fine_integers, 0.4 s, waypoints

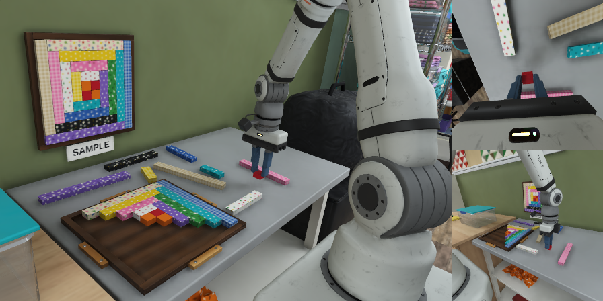R 441 -182 51, 0 0 -100, 100 6 0, 24. Base. Camera -43 513 434, 61 -70 -37, -72 -69 9
44078,-18188,5141,21575,22808,-4,2397,0,0,0

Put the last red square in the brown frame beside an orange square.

44284,-1441,7043,21601,22835,29,1908,-2,2,-1
